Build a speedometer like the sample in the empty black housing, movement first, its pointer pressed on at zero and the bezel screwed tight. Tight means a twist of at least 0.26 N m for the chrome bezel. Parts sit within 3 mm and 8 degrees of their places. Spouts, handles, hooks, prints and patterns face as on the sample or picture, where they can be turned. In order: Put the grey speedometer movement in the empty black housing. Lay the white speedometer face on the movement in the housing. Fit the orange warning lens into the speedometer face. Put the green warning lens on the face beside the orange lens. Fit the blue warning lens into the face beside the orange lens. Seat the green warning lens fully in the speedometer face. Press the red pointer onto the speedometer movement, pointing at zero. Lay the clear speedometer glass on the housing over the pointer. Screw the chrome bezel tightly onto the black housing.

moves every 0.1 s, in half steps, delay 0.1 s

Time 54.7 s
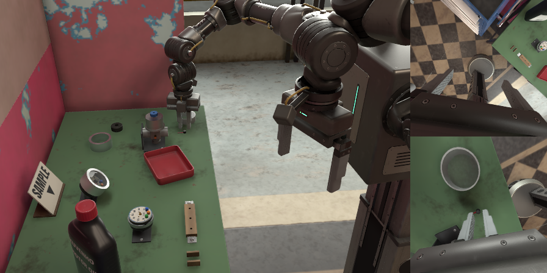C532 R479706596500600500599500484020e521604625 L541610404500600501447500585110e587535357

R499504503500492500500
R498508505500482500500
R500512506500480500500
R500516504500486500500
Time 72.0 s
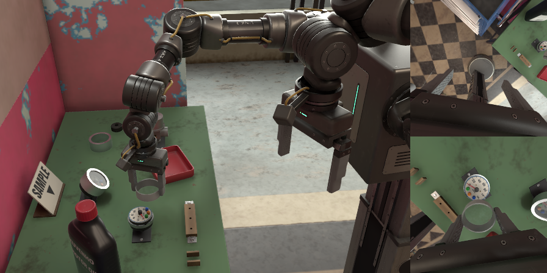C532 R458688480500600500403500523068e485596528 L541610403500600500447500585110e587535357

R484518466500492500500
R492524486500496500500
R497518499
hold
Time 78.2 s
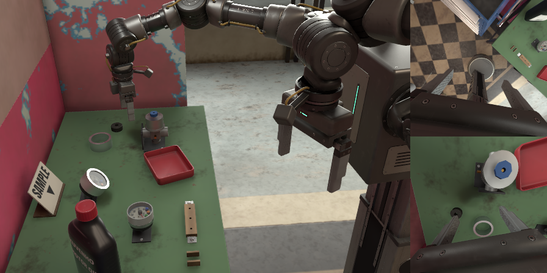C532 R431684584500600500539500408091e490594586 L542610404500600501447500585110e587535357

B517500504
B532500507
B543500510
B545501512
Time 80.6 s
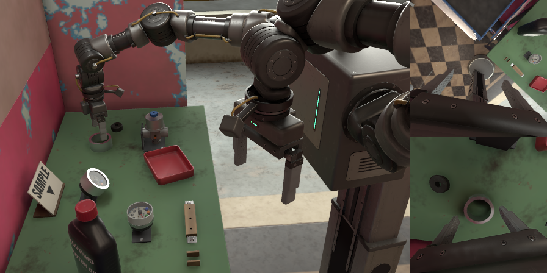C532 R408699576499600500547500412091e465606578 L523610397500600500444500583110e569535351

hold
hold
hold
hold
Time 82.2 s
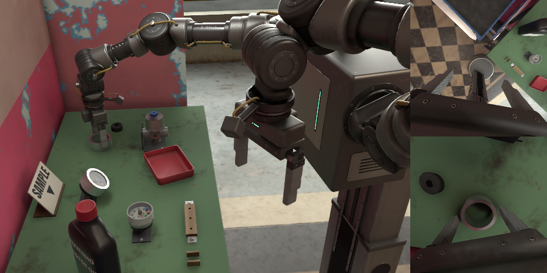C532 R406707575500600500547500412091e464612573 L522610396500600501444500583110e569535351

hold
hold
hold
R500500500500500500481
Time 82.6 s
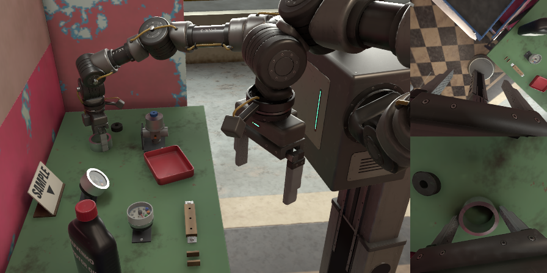C532 R406709575500600500547500412091e464613573 L522610396500600501444500583110e569535351

hold
hold
hold
hold
hold
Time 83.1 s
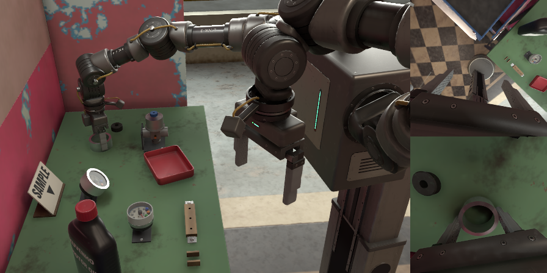C532 R406709575500600500547500412075e464613573 L522610396500600501444500583110e569535351

R500488500
R501474497
R509466490500492500500
R521468478500482500500
R540472460500464500500
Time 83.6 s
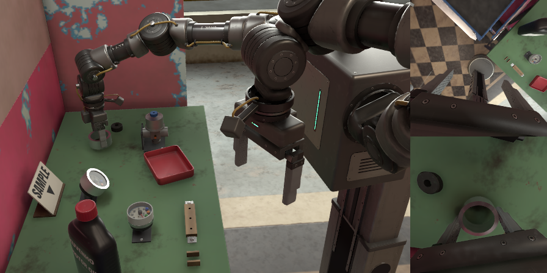C532 R407704574500600500551500414075e465608577 L522610396500600501444500583110e569535351

R556478440500448500500
R571480421500434500500
R580480411499428498500
R580480405499424498500
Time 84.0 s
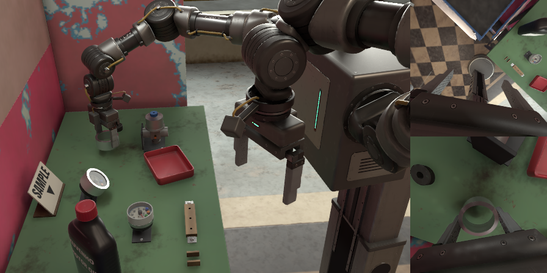C532 R419700561499600500579501439075e468600586 L522610396500600501444500583110e569535351

R576480402499422498500
R570480396499420498500
R562478392499420498500
R558480388499422498500e476472436
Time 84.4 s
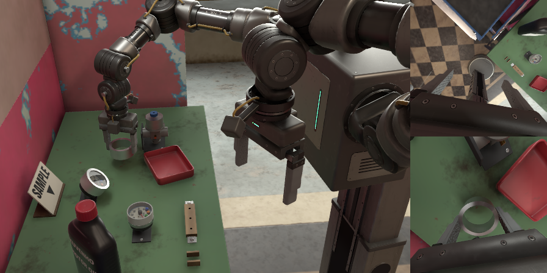C532 R434695541499600500599501490075e467595581 L522610396500600501444500583110e569535351

R555478387499422498500
R555478387500422500500
R551478386500422500500
R545480384500422500500
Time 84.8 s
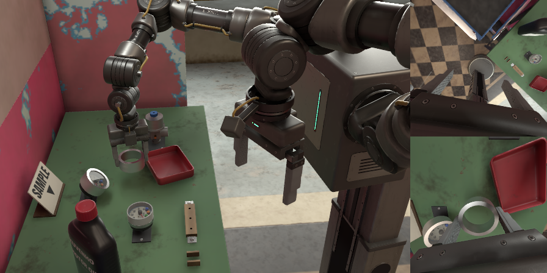C532 R444691521500600500593500537075e463591570 L522610396500600500444500583110e569535352

R538478383499422498500
R529478382499424498500
R523480382500424500500
R519482393500432500500e504478394
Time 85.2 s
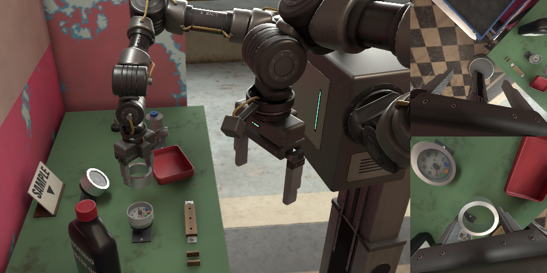C532 R452687497501600500559500581075e460587549 L522610396500600500444500583110e569535352

R516484407500442500500e508480410
R513494426498454501500e509490427
R510506446498464501500
R505518470500480500500
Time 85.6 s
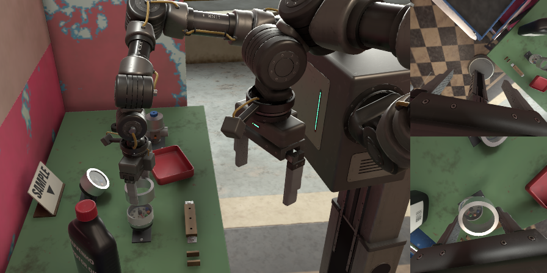C532 R456685476500600500517500599075e461583528 L523610396500600501444499583110e569535351

R502524488500490500500
R499518498
hold
hold
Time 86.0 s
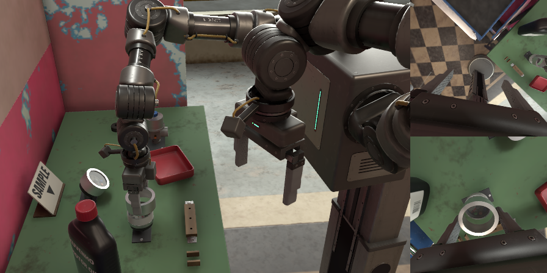C532 R456688473501600500510500600075e461586525 L522610396500600501444500583110e569535351

hold
hold
hold
hold
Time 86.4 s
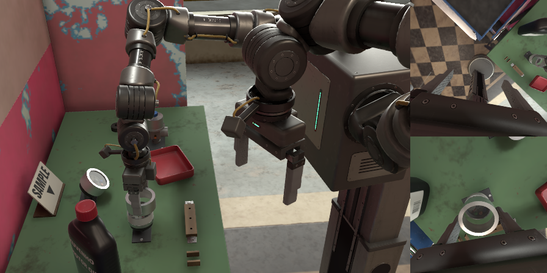C532 R456688473500600500510500599075e461586525 L522610396500600501444500583110e569535351

hold
R496504500
R491508499
R493514499
R496516500
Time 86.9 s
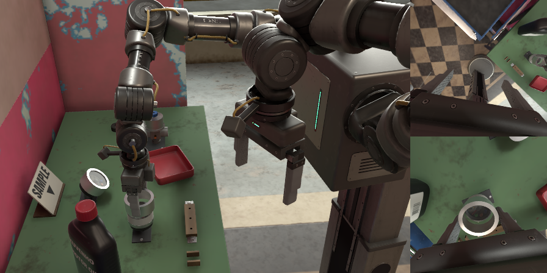C532 R455689473500600500510500599075e461587525 L523610396500600501444500583110e569535351

R498520501
R500524500
R500528500
R500528500
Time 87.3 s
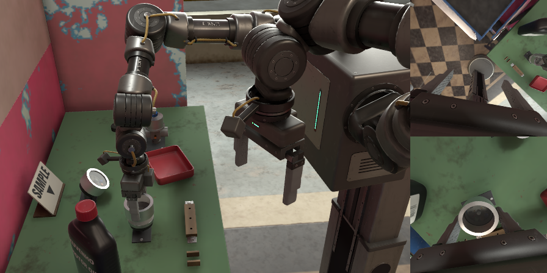C532 R455694473500600500510500599075e461590524 L522610396500600501444500583110e569535351

R500524500
R502518499
R500510500
hold
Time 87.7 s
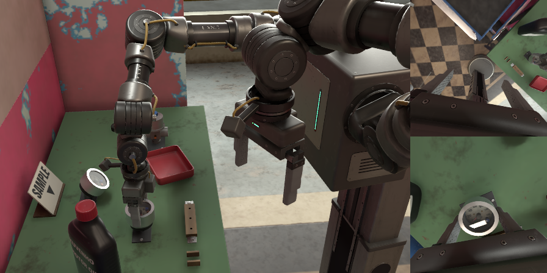C532 R455698473500600500510500599075e461593523 L523610396500600501444499583110e569535351

hold
hold
R498504501500528500500
R498504501500558500500
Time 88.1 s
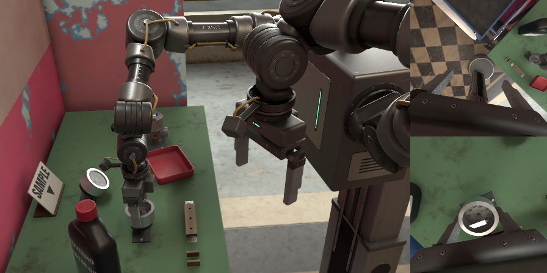C532 R455698473500600500516500599075e461594523 L523610396500600501444499583110e569535351

R498506501500588500500
R498506501500606500500
R498506501500618500500
R499506503500618500500
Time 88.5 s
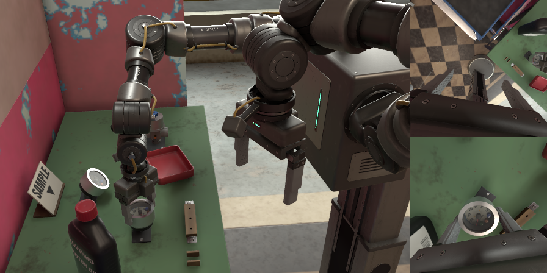C532 R455698473500600500568500574075e460597525 L523610396500600501444499583110e569535351

R499506503500620500500
R499506503500620500500
R499506503500622500500
R501506502500622500500e500518506
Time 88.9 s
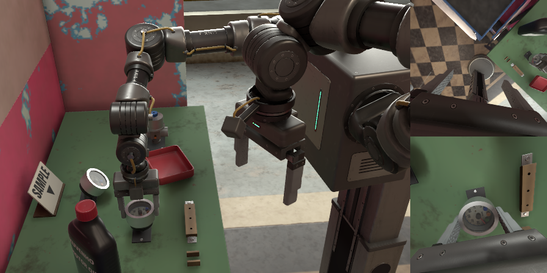C532 R455698473500600500600500500075e459603528 L523610396500600501444499583110e569535351

R501506502500620500500e501504502
R501506502500618500500e501502502
R501506502500618500500e499502498
R501506502500620500500
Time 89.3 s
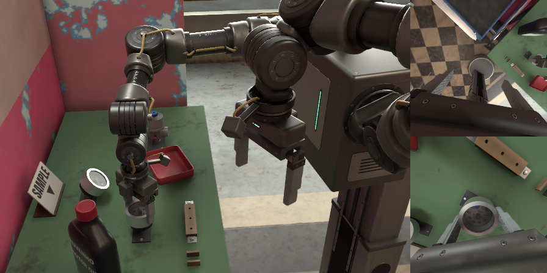C532 R454698473500600500559500419075e459605528 L523610396500600501444499583110e569535351

R501506502500620500500e499504498
R501506502500620500500e498502496
R503506501500620500500e500492496
R503506501500620500500
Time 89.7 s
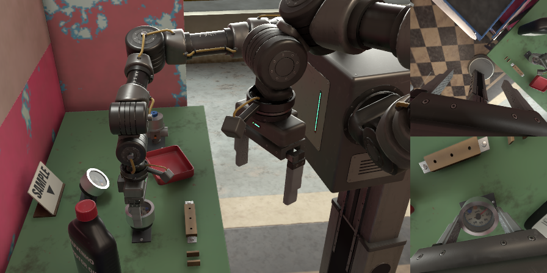C532 R454698473500600500491500400075e459605528 L523610396500600501444499583110e570536352

R503506501500620500500e498500496
R503506501500620500500e500494496
R503506501500620500500e500496496 Le502498499
R502506499500618500500e501498497
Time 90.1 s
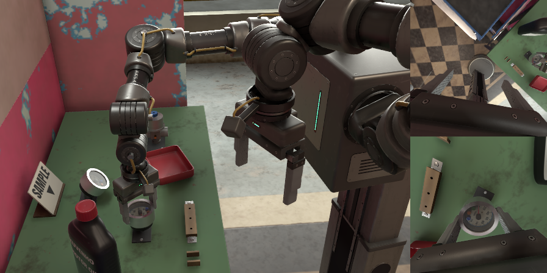C532 R454698473500600500420500441075e459604528 L523610396500600501444500583110e569536352

R502506499500618500500e499506498
R502506499500620500500e500508500
R500506500500620500500e501504502
R500506500500618500500e500502500
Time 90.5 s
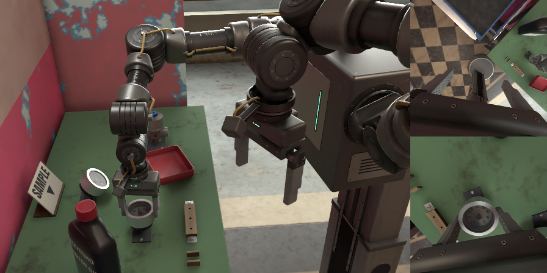C532 R455698473500600500404500529075e460604528 L523610396500600501444500583110e569535352

R500506500500618500500e499500498
R500506500500614500500
R500506500500592500500
R500504500500564500500
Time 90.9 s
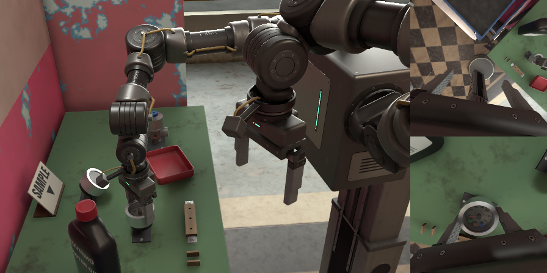C532 R455698473500600500445500583075e460604528 L523610396500600501444499583110e569535351

R500504500500534500500
R500504500500516500500
R500504500500506500500
hold
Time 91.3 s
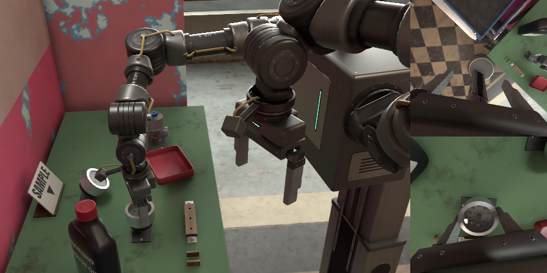C532 R455698473500600500464500593075e459607529 L523610396500600501444499583110e569535352

hold
R500500500
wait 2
L500500500
R498502501500500500510
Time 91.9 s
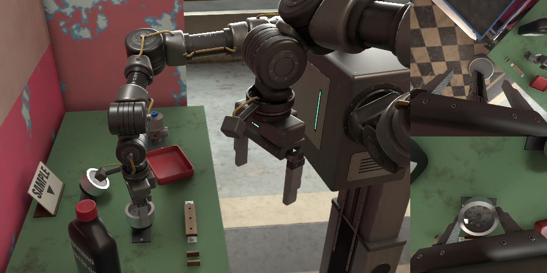C532 R455698473500600500465500594075e459607529 L522610396500600501444500583110e569535352

R498504501500498500509
R498504501500482500500
R498504501500440500500
R499500498500404500500
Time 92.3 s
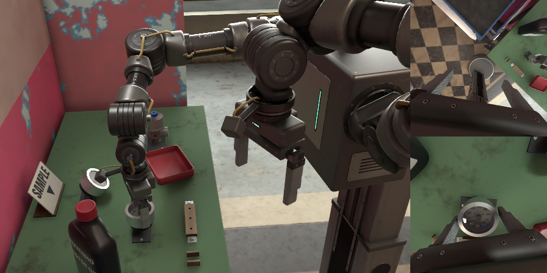C532 R454699473500600500449500586084e459606528 L522610396500600501444500583110e569535352

R502500499500386500500e499472487
R502498499500382500500
R501500502500382500500
R498500501500384500500e502470488
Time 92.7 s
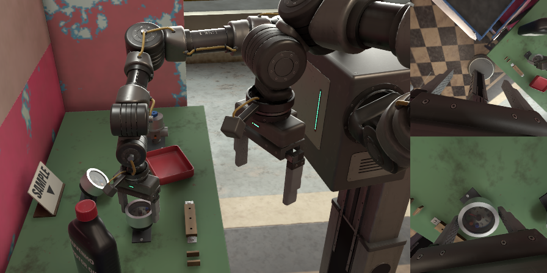C532 R455699473500600500405500532084e460602527 L523610396500600501444500583110e569535352

R498500501500384500500
R500498500500382500500
R502500499500382500500
R500498500500384500500e505470487
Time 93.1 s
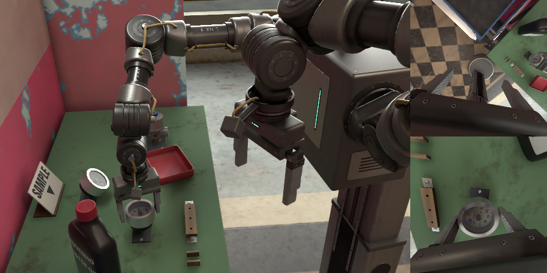C532 R454699473500600501418500443084e460595524 L522610396500600501444500583110e569535351

R500500500500384500500
R500498500500382500500
R500498500500382500500e502488495
R500500500500384500500e498502505
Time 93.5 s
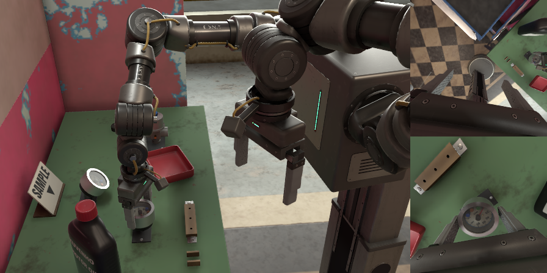C532 R454699473500600501485500401084e462591521 L522610396500600501444500583110e569535352

R500502500500384500500
R499502503500382500500e499504503
R500500500500382500500
R502500499500382500500e499504503
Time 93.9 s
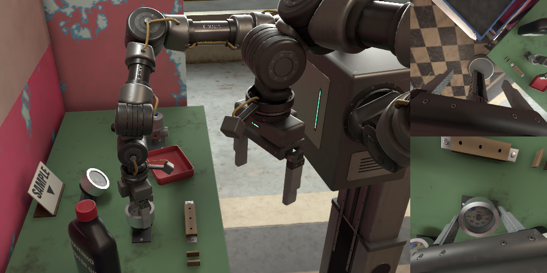C532 R454699473500600500563500422084e461591521 L522610396500600501444500583110e569535351

R500498500500384500500e499500507
R500500500500382500500e499500507
R500500500500384500500e500500500
R500500500500384500500
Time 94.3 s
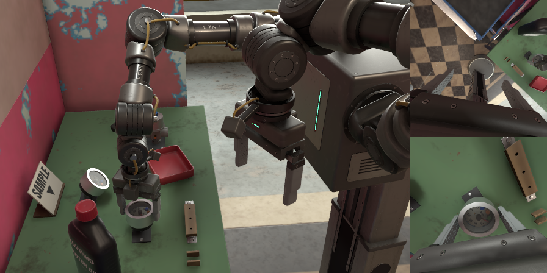C532 R454699473500600500600500493084e461591521 L522610396500600501444500583110e569535352

R500500500500382500500e499502503
R500500500500382500500e499502503
R503500501500382500500e499506503
R501500502500384500500
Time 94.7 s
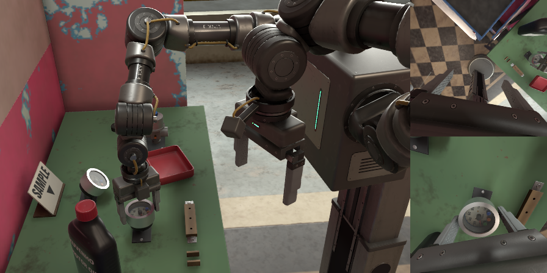C532 R454699473500600500573500569084e461591521 L522610396500600501444500583110e569535351

R501500502500384500500
R500498500500392500500
R500498500500414500500
R500500500502444499488
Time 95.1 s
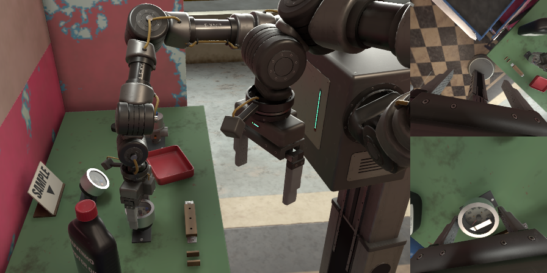C532 R454699473500600500508500600084e463587519 L522610396500600501444500583110e569535352

R500500500500472500500
R500500500500490500500
hold
hold
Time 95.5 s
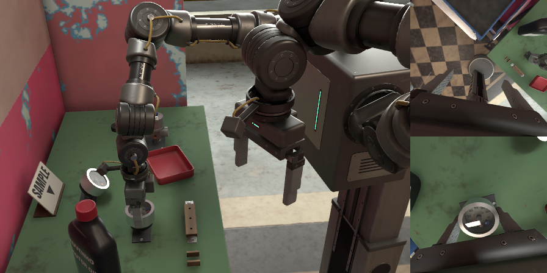C532 R454699473500600500495500600075e463586518 L522610396500600501444500583110e569535352

hold
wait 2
R500500500500528500500
R500500500500558500500
R500500500500588500500
